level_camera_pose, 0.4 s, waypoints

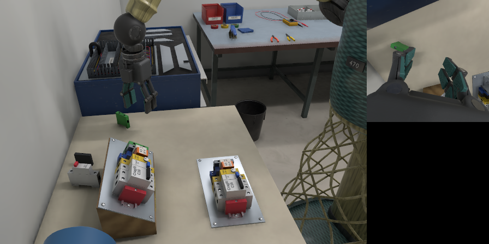R -148 445 794, 1 100 0, 88 -1 -48, 68. Base. Camera 553, -1 55 84, 100 2 0
R463611449501600500588499452068 B500500500

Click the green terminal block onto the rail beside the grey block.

R448618461500600500579500439068
